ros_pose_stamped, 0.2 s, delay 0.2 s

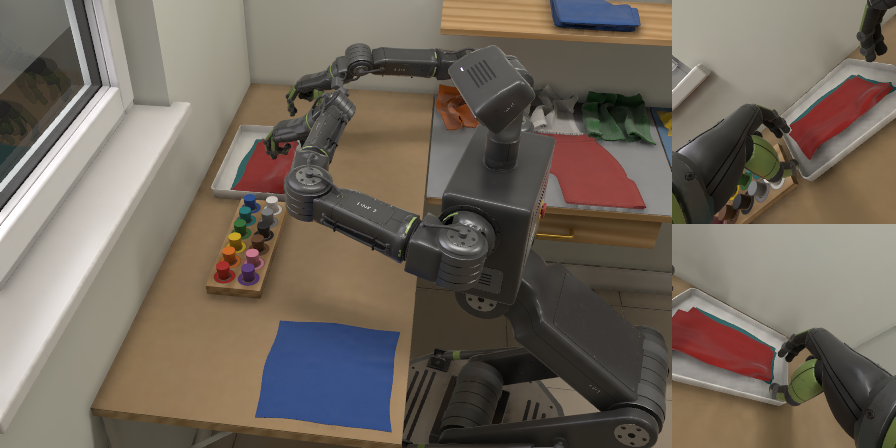R 594 -326 127, 21 5 -98, 97 6 21, 44, tips 15 18 124, 24 76 126, 6 77 126, -10 40 66, -21 39 60. L 552 -127 124, 19 -3 -98, -98 -6 -19, 44, tips 15 -17 124, 24 -76 125, 6 -77 126, -10 -40 66, -21 -39 60. Base. Camera -157 1264 1141, 30 -72 -62, -93 -38 -1
right_pose: {position: {x: 0.5945, y: -0.3262, z: 0.1267}, orientation: {x: 0.679, y: 0.726, z: 0.090, w: 0.062}}
right_gripper: {position: 0.0439}
right_thumb: {thumb_x: 0.0147, thumb_y: 0.0175, thumb_z: 0.1243}
right_index: {index_x: 0.0241, index_y: 0.0761, index_z: 0.1255}
right_middle: {middle_x: 0.0061, middle_y: 0.0766, middle_z: 0.1255}
right_ring: {ring_x: -0.0096, ring_y: 0.0401, ring_z: 0.0659}
right_little: {little_x: -0.0209, little_y: 0.0391, little_z: 0.0596}
left_pose: {position: {x: 0.5517, y: -0.1274, z: 0.1241}, orientation: {x: -0.722, y: 0.685, z: -0.080, w: 0.057}}
left_gripper: {position: 0.0443}
left_thumb: {thumb_x: 0.0147, thumb_y: -0.0171, thumb_z: 0.1242}
left_index: {index_x: 0.0241, index_y: -0.0763, index_z: 0.1250}
left_middle: {middle_x: 0.0061, middle_y: -0.0765, middle_z: 0.1255}
left_ring: {ring_x: -0.0101, ring_y: -0.0405, ring_z: 0.0658}
left_little: {little_x: -0.0215, little_y: -0.0394, little_z: 0.0596}
base: {forward: 0.0000, left: 0.0000, turn_left: 0.000}

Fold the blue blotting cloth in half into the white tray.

right_pose: {position: {x: 0.5958, y: -0.3283, z: 0.1249}, orientation: {x: 0.679, y: 0.726, z: 0.090, w: 0.061}}
right_gripper: {position: 0.0436}
right_thumb: {thumb_x: 0.0146, thumb_y: 0.0177, thumb_z: 0.1243}
right_index: {index_x: 0.0240, index_y: 0.0762, index_z: 0.1255}
right_middle: {middle_x: 0.0061, middle_y: 0.0767, middle_z: 0.1255}
right_ring: {ring_x: -0.0097, ring_y: 0.0405, ring_z: 0.0657}
right_little: {little_x: -0.0215, little_y: 0.0391, little_z: 0.0590}
left_pose: {position: {x: 0.5532, y: -0.1293, z: 0.1229}, orientation: {x: -0.722, y: 0.685, z: -0.079, w: 0.057}}
left_thumb: {thumb_x: 0.0148, thumb_y: -0.0170, thumb_z: 0.1242}
left_index: {index_x: 0.0240, index_y: -0.0764, index_z: 0.1249}
left_ring: {ring_x: -0.0101, ring_y: -0.0404, ring_z: 0.0659}
left_little: {little_x: -0.0208, little_y: -0.0395, little_z: 0.0591}
base: {forward: -0.0136, left: 0.0151, turn_left: 0.024}
